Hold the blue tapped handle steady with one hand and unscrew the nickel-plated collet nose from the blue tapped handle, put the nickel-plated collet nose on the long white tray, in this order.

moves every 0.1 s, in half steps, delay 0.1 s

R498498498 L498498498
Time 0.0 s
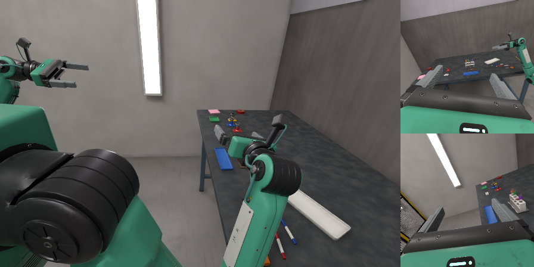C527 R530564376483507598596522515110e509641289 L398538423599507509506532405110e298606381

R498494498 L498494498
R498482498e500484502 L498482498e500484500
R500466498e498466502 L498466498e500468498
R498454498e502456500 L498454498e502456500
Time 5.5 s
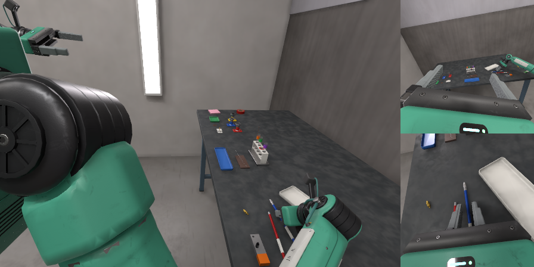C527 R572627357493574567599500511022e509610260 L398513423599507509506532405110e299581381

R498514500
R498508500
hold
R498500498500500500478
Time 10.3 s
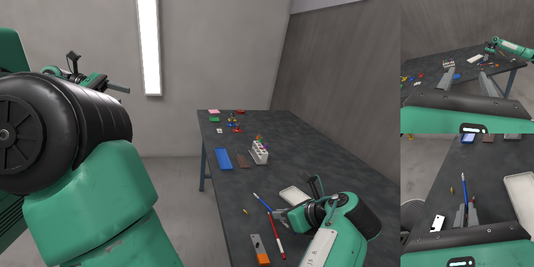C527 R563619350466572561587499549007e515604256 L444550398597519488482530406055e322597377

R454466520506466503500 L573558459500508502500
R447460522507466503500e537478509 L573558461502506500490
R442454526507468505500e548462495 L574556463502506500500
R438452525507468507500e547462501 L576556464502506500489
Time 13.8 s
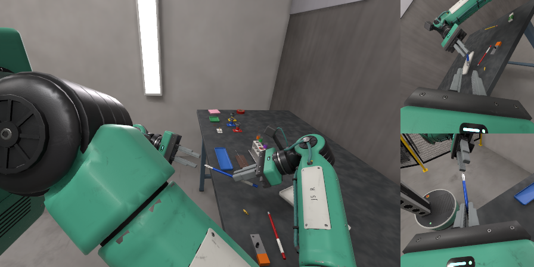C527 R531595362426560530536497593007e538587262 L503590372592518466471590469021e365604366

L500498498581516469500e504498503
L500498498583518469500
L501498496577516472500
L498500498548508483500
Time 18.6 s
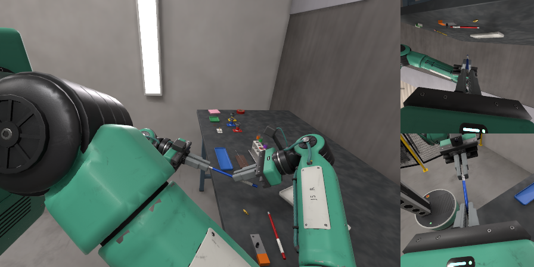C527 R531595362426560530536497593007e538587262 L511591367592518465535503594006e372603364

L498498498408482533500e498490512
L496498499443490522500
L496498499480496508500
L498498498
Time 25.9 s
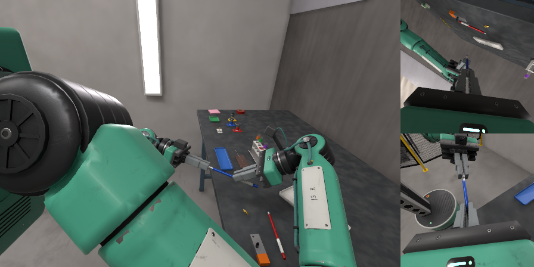C527 R531595362426560530535497593007e538587262 L511590367592518466526537589006e371601367

hold
hold
L496498497500500500500
hold
hold
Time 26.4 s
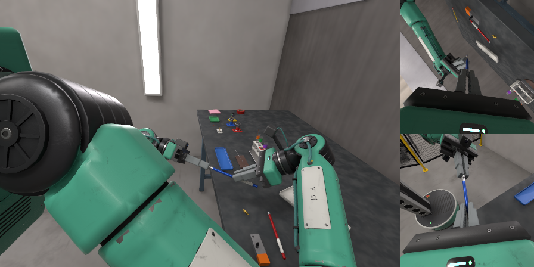C527 R531595362426560530535497594007e538587262 L511590367592518465517561577006e371602365

L498498498500500500510
L498498498500500500507
hold
hold
L498498498509502498500
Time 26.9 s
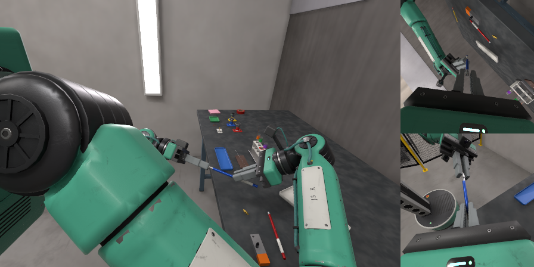C527 R531595362426560530536497593007e538587262 L511591367592518465517561577013e371602365

L498498498544508484500
L498496500581516471500
L496498499596520465500
L496498499600520464500
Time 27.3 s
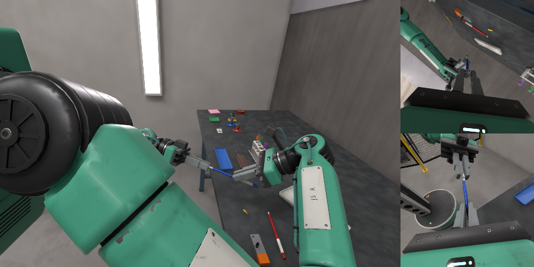C527 R531595362426560530536497593007e538587262 L511590367592518465528531591013e371601367

L498498500600520464500
L498498498600520464500
L498498498601520462500
L498496500601520462500
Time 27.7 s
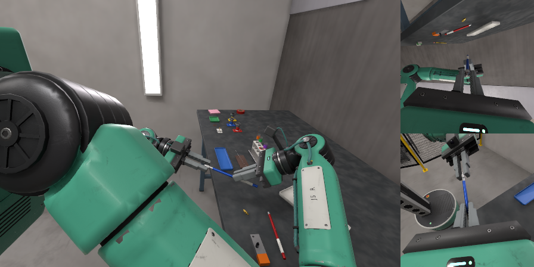C527 R531595362426560530536497593007e538587262 L511591367592519465539452578013e370599369

L496496499600520464500
L496498497600520464500
L498498498600520464500
L498498498601520462500
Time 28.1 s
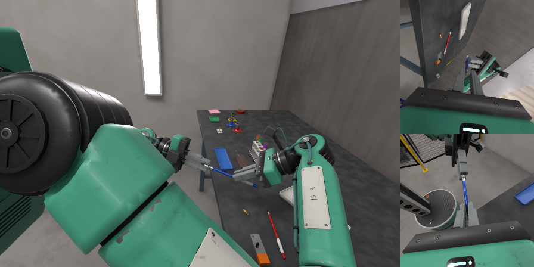C527 R531595362426560530536497593007e538587262 L511591367592519465525404514013e369598371

L498498498601520462500
L498498498600520464500
L498496500600520464500
L496496499598520464500
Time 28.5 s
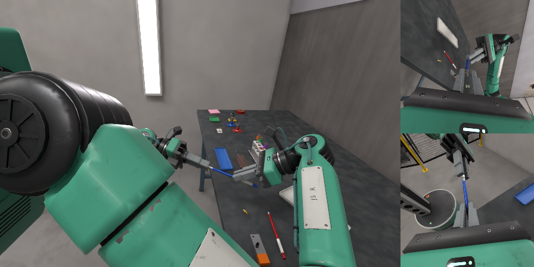C527 R531595362426560530536497593007e538587262 L511591367592519466494420440013e369597372

L496498497598520464500
L498498498601520462500
L498498498601520462500
L498498498600520464500
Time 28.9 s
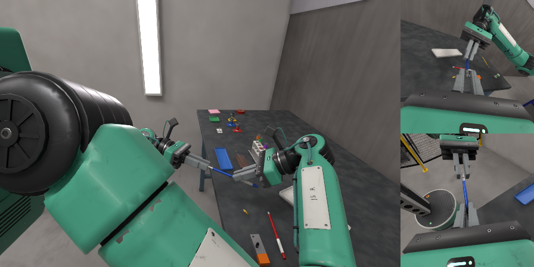C527 R531595362426560530536497593007e538587262 L511590367592518466467489406013e369597373

L496498497600520464500
L496498499600520464500
L498498500600520464500
L498498498600520464500
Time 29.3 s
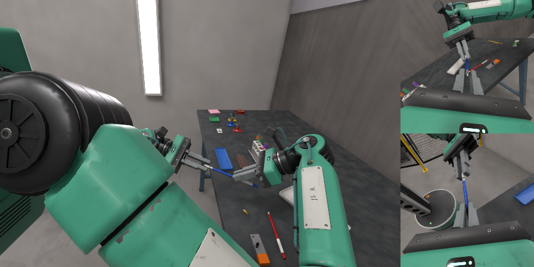C527 R531595362426560530536497593007e538587262 L511591367592518466462565433013e368596374

L498498498600520464500
L498498500600520464500
L496498499600520464500
L496496497594520467500
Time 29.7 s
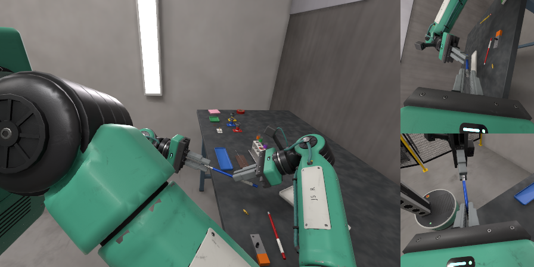C527 R531595362426560530536497593007e538587262 L511591367592518466482598505013e368596374

L498496498559512479500
hold
hold
L496498497500500500486
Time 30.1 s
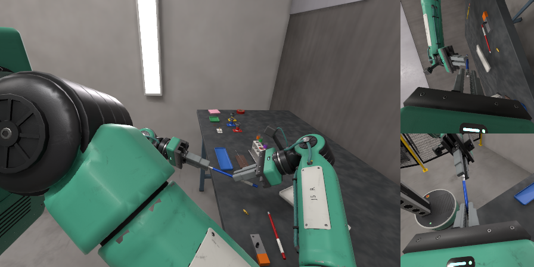C527 R531595362426560530536497593007e538587262 L511590367592518465501588548013e368596374

hold
hold
hold
L498498498493498503500
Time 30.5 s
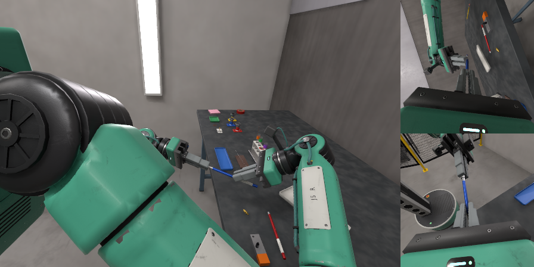C527 R531595362426560530535497593007e538587262 L511591367592518465501588548006e368596374

L498498498457492514500e505504493
L498498500419484529500
L498498498404482535500
L498498498402480536500e505504495
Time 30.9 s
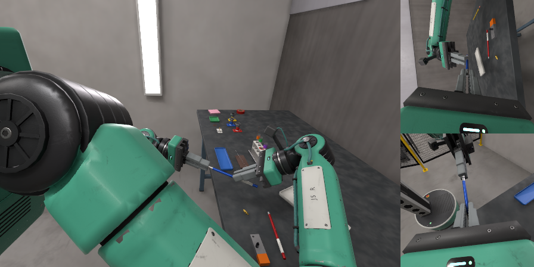C527 R531595362426560530536497593007e538587262 L511591367592518465487598517006e368596374

L498498498400480536500
L498498498400480536500
L498498498400480536500
L496498497400480536500
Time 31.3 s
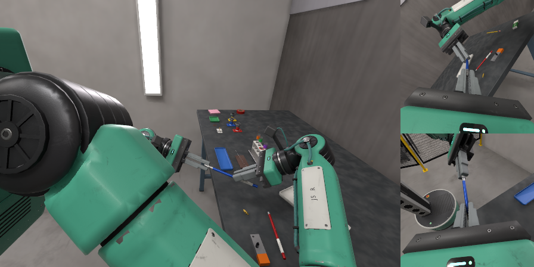C527 R531595362426560530536497593007e538587262 L511591367592518465464574444006e369597373

L496498497402480536500
L498498498402480536500
L498498498400480536500e505504493
L498498498400480536500
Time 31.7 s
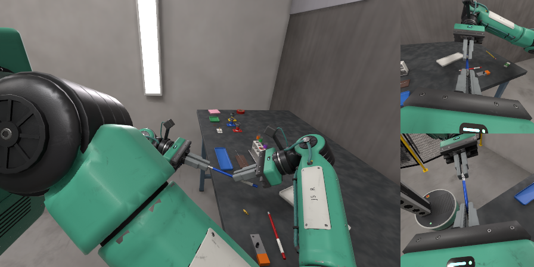C527 R531595362426560530536497593007e538587262 L511591367592518465464503407006e369597373

L498498498400480536500
L498496500400480536500
L498496500401480538500e505502497
L498498498401480538500
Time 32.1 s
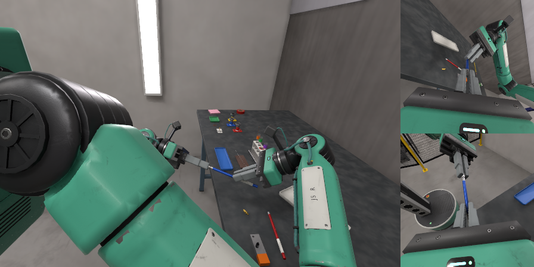C527 R531595362426560530536497593007e538587262 L511591367592518466488428431006e369598372

L498498498400480536500
L498498498400480536500
L496498497400480536500
L496498497400480536500
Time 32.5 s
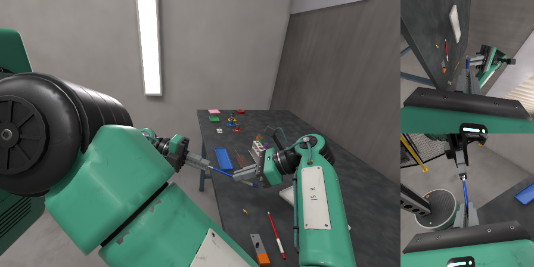C527 R531595362426560530536497593007e538587262 L511590367592518465520402501006e369599371

L498498498402480536500
L498498498402480536500
L498498498400480536500
L498498498400480536500
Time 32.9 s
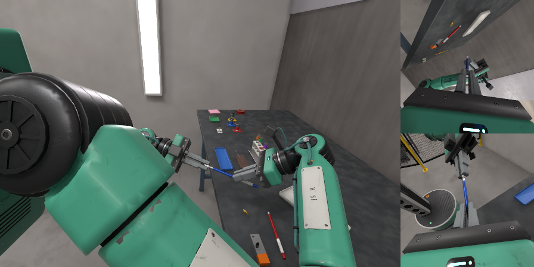C527 R531595362426560530535497593007e538587262 L511590367592518466538440570006e369599370

L498498498400480536500
L496498497400480536500
L496498497400480536500
L498498498406482533500
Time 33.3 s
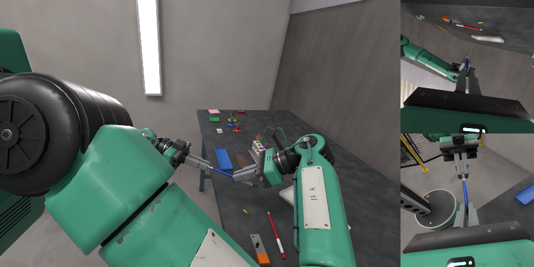C527 R531595362426560530535497593007e538587262 L511590367592518466531517593006e370601368

L498498498443490522500e509504487
L498498498480498506500
hold
L498498498500500500500
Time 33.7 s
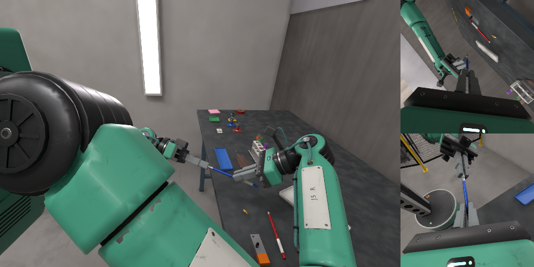C527 R531595362426560530535497593007e538587262 L511590367592518465517561577006e371602366

hold
hold
L498498498500500500510
L498498498500500500507
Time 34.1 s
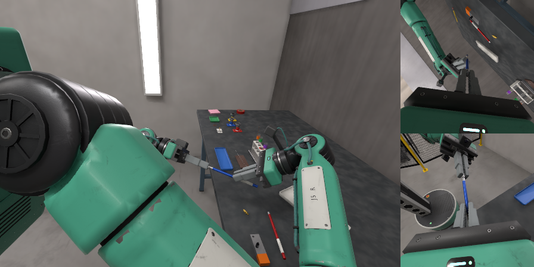C527 R531595362426560530536497593007e538587262 L511590367592518465517561577006e371602366

hold
hold
L496498497509502498500
L496498497544508484500
L498498500581516471500
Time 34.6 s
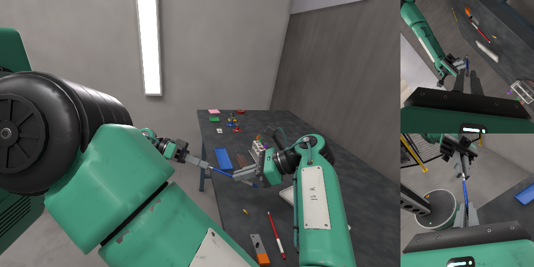C527 R531595362426560530536497593007e538587262 L511590367592518465518559579013e371602366

L498498500596520465500
L498496500600520464500
L496498499601520462500
L496498497601520462500
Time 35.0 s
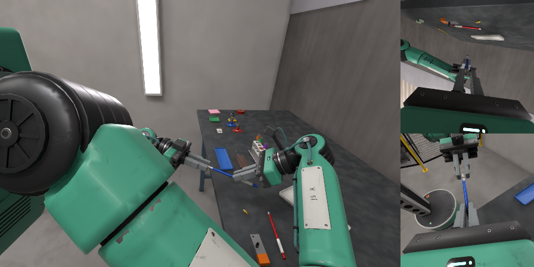C527 R531595362426560530536497593007e538587262 L511590367592519465537490592013e370600369

L498498498600520464500
L498496498600520464500
L498496500600520464500
L498498498600520464500
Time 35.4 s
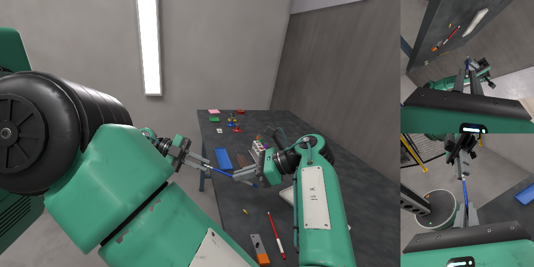C527 R531595362426560530536497593007e538587262 L511590367592519465535421550013e369599371

L498498498599520462500
L496498497599520462500
L496498499601520462500
L498496500600520464500
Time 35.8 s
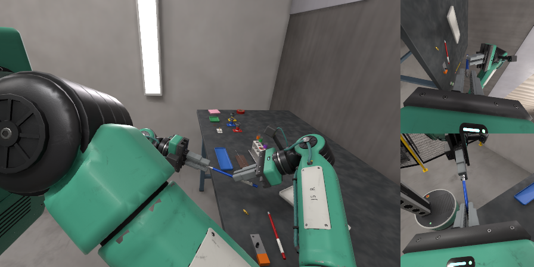C527 R531595362426560530536497593007e538587262 L511591367592518465510404475013e369598372

L498498498600520464500
L498498498600520464500
L498498498601520462500
L496498497601520462500
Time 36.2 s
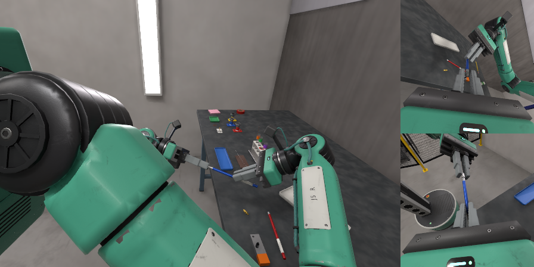C527 R531595362426560530536497593007e538587262 L511591367592519465479450416013e369597373

L496498497600520464500
L498496500600520464500
L498498500600520464500
L498498498601520462500
